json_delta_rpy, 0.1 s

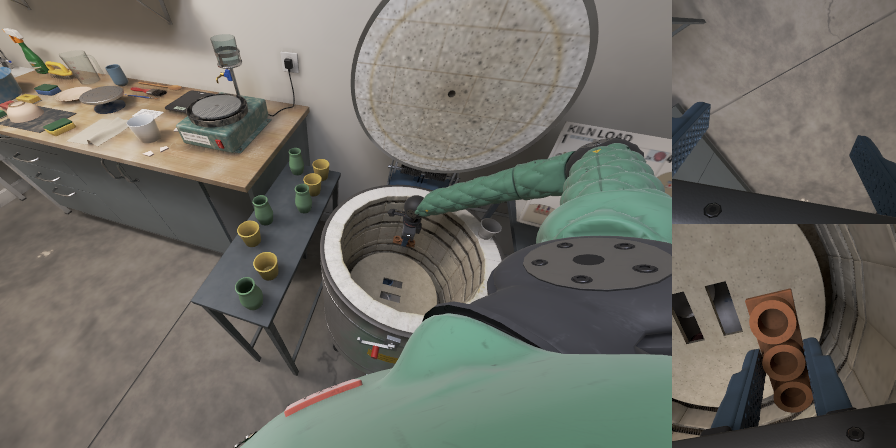R 553 -633 355, 0 0 -100, 68 -73 0, 31. L 592 692 1053, 0 0 -100, 0 100 0, 110. Base. Head -30 50. Camera 126 -38 1267, 55 -32 -77, -50 -87 0

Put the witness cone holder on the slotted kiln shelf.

{"right": {"position": {"x": 2.0, "y": -1.2, "z": -22.8}, "grip": 0.24}}
